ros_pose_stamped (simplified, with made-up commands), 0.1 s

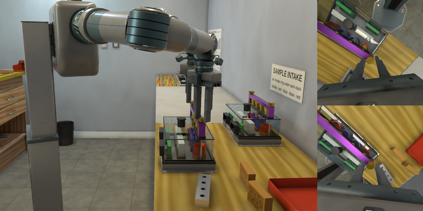R 405 -484 200, 0 0 -100, 19 -98 0, 40. L 521 -218 198, 0 0 -100, -33 94 0, 40. Base. Camera -164 -1388 483, 39 89 -22, 92 -40 0
right_pose: {position: {x: 0.4049, y: -0.4844, z: 0.2004}, orientation: {x: -0.996, y: -0.093, z: -0.001, w: 0.002}}
right_gripper: {position: 0.0399}
left_pose: {position: {x: 0.5206, y: -0.2177, z: 0.1981}, orientation: {x: -0.167, y: 0.986, z: 0.001, w: 0.001}}
left_gripper: {position: 0.0400}
base: {forward: 0.0000, left: 0.0000, turn_left: 0.000}

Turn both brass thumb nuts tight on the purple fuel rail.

right_pose: {position: {x: 0.4055, y: -0.4847, z: 0.2001}, orientation: {x: -0.999, y: -0.032, z: 0.000, w: -0.001}}
right_gripper: {position: 0.0040}
left_pose: {position: {x: 0.5213, y: -0.2181, z: 0.1989}, orientation: {x: -0.168, y: 0.986, z: 0.002, w: 0.001}}
left_gripper: {position: 0.0040}
